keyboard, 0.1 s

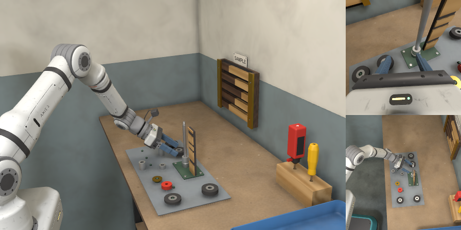R -26 634 1309, 81 59 -3, -3 -1 -100, 70. Base. Camera 1520, -2 35 94, 100 5 0

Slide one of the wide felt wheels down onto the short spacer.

> a1 w10 q4
